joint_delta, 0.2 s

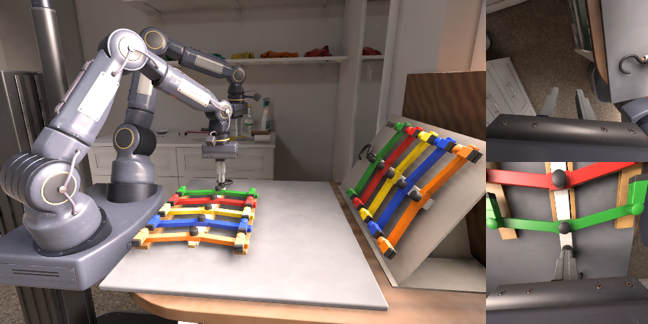R joints -67 58 -24 81 8 60 137, 359 180 878, 0 0 -100, -100 1 0, 0. L joints -7 9 -36 94 -14 70 -43, 380 430 984, 0 0 -100, -34 -94 0, 30. Torso joints 447. Base. Camera 544 -708 1190, -12 95 -27, 99 12 -2

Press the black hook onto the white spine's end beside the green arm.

R502506501504501491499500 B500500500
